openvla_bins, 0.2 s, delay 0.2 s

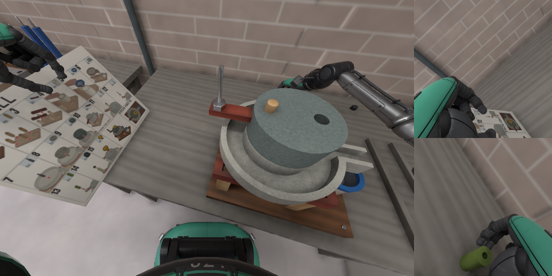R 335 -164 620, 0 56 83, -25 -80 55, 41, tips 15 18 124, 24 75 126, 6 75 125, -10 40 66, -22 40 59. L -330 -122 293, 11 35 93, -41 87 -28, 13, tips 15 -27 124, 15 -68 125, 7 -43 74, -10 -40 66, -22 -39 59. Base. Head 0 42. Camera 468, 0 -56 -83

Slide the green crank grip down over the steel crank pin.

128 128 128 128 128 128 64 128 131 129 128 123 128 128 125 128 128 128 128 128 128 128 128 128 128 128 128 128 36 128 128 128 128 128 128 128 128 128 128 128 128 128 128 128 128 128 128 128 128
